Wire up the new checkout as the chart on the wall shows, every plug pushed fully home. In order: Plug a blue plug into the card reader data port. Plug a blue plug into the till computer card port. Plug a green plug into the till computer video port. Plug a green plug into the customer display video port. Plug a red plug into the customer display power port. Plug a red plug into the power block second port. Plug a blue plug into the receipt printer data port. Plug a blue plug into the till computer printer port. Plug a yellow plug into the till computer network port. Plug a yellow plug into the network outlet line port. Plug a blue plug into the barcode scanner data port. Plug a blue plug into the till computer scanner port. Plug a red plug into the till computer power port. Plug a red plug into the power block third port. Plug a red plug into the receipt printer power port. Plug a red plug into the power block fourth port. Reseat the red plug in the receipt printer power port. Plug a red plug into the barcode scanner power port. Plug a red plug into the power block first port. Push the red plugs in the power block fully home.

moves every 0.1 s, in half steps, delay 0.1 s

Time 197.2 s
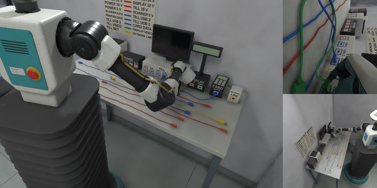C536 R563665512543566562417501556007t516531624i515563626m507544564r490543556l478542551e522616404

hold
R502502502500494498500t499506498
R503506505500488498500
R503504507500490498500
R501498506
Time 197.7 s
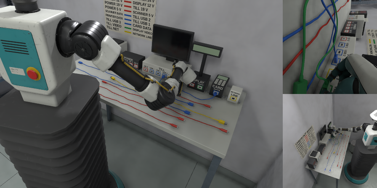C536 R563666512541565564415501553007t516532624i515563626m507544564r490543556l478542551e522616406

R501496504
R501496504
Rt500507498i501490497
Rt500509498i502488496m499501499
Rt500510497i502487496
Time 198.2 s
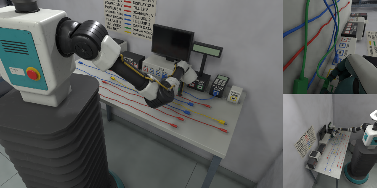C536 R564666514540565564414501551007t516532624i515563626m507544564r490543556l478542551e522616408

Rt500512496i502486495
Rt500515496i502485495
Rt500515495i502484494
R500496500i503484495
R498496498
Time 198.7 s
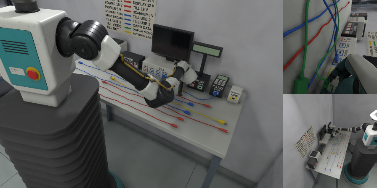C536 R564666514540565564414501551007t516532624i515562625m506545563r490543556l478542551e522616408

R495496495
R493496493t500512496i502486495
R492496490t500507498i500491497
R493496493t500505499i500493498
R495496495
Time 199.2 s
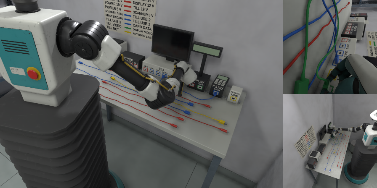C536 R563666512540565564414502551008t515531624i515562625m506545563r490543556l478542551e522616405

hold
Rt501507498i501494498m500499501
hold
hold
R498496502500500502500
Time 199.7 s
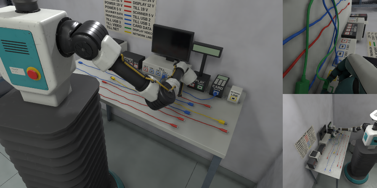C536 R563666512540565564414502552008t515531624i515563625m506545563r490543556l478542551e522616405

R497496504502502502500
R497496504502502502500
hold
hold
R496496499
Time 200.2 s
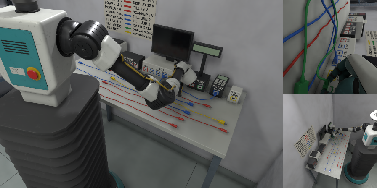C536 R563666513539566564415500552007t516531624i515563625m506544564r490543556l478542551e522616406

hold
R498496502
R499496504500498498500
R501496504
R501496504
R501496504
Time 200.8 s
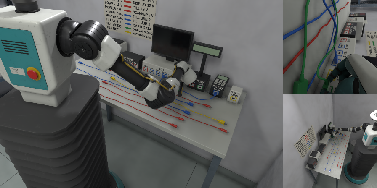C536 R563666513539565565414500552007t516531624i515563625m506544564r490543556l478542551e522616407

R501496506
R501498504
Rt499507498i501492498
Rt499508498i502490498
R500496502t499510498i502489497m500501499
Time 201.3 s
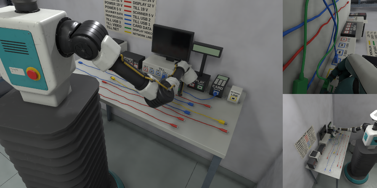C536 R564666514539565565414500551007t516531624i515563625m506544564r490543556l478542551e522616409

Rt500512497i502487496
Rt500514496i502486495
Rt500519494i502481493
R501498504498498498500t502529488i505472487m500500501
R501498506496494497500t502531487i505470486
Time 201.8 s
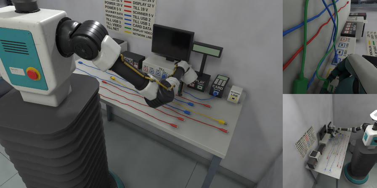C536 R564666514539565565414500551007t516532624i515562625m506545563r490543556l478542551e522616409

R503496507498492498500t503531486i506469485
R505492509500494498500
R505492509t502531486m500500499
R504494511
R504500511
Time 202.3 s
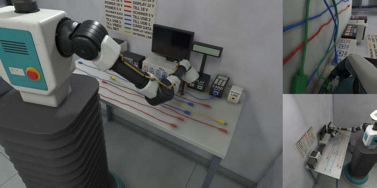C536 R564666514537566566412502547006t517533624i516562625m506545563r490543556l478542551e522615412

R506506509
R505506509
R505502509
R504494511
R504488511
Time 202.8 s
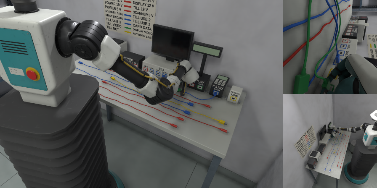C536 R565667515537566566412502547005t517533624i516562625m506545562r490543556l478542551e522615413

R506488511
hold
R504500511
R506506513t500530487
R506506513
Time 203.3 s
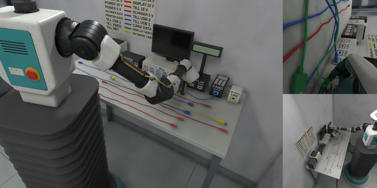C536 R565666515537566566412502547005t517533624i516562625m506545562r490543556l478542551e522615413

hold
R504498511
R504494511
hold
R504496511
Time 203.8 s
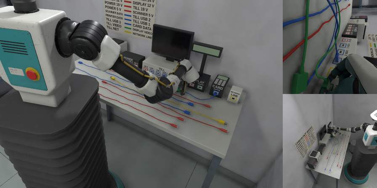C536 R565667516537566566412502547006t517533624i516562625m506545562r490543556l478542551e521615414

R504496511
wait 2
R501496504
R496496497t499523491i504475490
R496496497t499508498i501491498
Rt501499500i501501500
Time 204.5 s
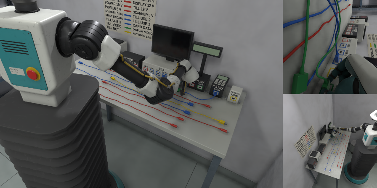C536 R565667515537566566412502548006t516533624i515562625m506545562r490543556l478542551e522615413

Rt501497500i501503500
R496496499t500495500i500504500
Rt499493500i500505500m500499505r500498503l501498502
Rt498495500i499503500m500498507r500497504l500499503
Rm500499508r500498506l500498506
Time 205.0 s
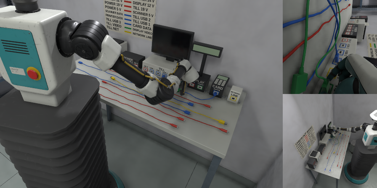C536 R565667515537565566412502548015t517526624i516568625m506544565r490542558l479541552e522615412

Rt499500500m500500503
Rm500500502l500500503
R496494497m500500502r500500502l501500502
R495480495m500500503r500500502
R491462492t500498501i500502500r500500502
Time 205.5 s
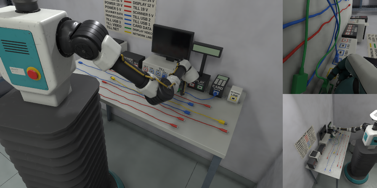C536 R565666515537565566412502548016t516525624i515569625m506543572r490540564l479539559e522615411

R476454484500506500500m500500502r500500502l500500501
R456456474498514502500
R433470476497522504500
R418482483497530506500
R411492488497534506500
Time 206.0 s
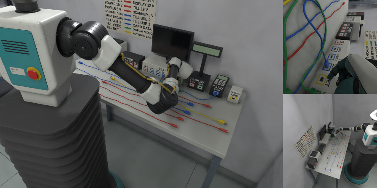C536 R553658510545568558420502560019t515523625i515571625m506543574r490540566l479539559e522616396

R415496489499536504500
R417502489499536504500
R419508490497536504500
R419512490497536504500
R425512489497534504500
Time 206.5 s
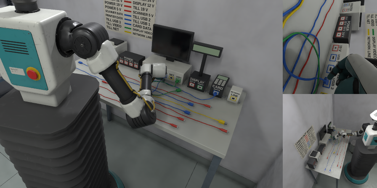C536 R532659507557571541442500581019t515523625i515571625m506543574r490540566l479539559e498634393

R451506491498522502500
hold
hold
hold
R500498502
